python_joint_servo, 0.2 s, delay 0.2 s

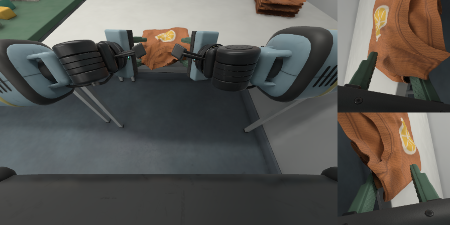R joints 135 37 -96 125 -157 66 5, 615 -52 827, 86 34 -38, 41 -3 91, 50. L joints 120 44 -79 124 -153 60 -14, 624 85 824, 83 -41 -38, -41 2 -91, 50. Torso joints 178. Base. Head 0 60. Camera 253 0 1052, 50 0 -87, 0 -100 0
right.servo_j([2.357, 0.643, -1.675, 2.176, -2.738, 1.151, 0.091])
right.gripper.move(0.050)
left.servo_j([2.091, 0.772, -1.381, 2.170, -2.674, 1.042, -0.240])
left.gripper.move(0.050)
torso.move(0.178)
base.move(0.000, 0.000, 0.000)
head.move(0.000, 1.052)

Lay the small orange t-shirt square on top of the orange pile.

right.servo_j([2.357, 0.645, -1.673, 2.183, -2.737, 1.157, 0.092])
left.servo_j([2.091, 0.769, -1.380, 2.172, -2.675, 1.047, -0.238])
